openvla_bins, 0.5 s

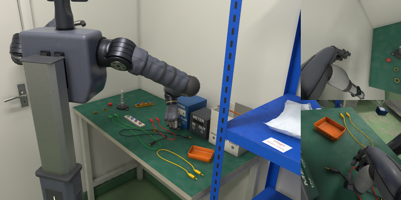R 154 157 1501, 31 87 38, -27 46 -84, 10, tips 17 29 107, 17 65 108, 6 43 74, -10 40 66, -22 39 59. L -424 -305 1689, 0 92 39, -29 38 -88, 96, tips 15 12 123, 21 -106 124, 4 -106 125, -13 -107 122, -28 -104 102. Base. Camera 785, 0 -92 -39

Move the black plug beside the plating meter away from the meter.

131 131 131 130 119 124 27 128 128 128 128 128 128 128 128 128 128 128 128 128 128 128 128 128 128 128 128 128 255 128 128 128 128 128 128 128 128 128 128 128 128 128 128 128 128 128 128
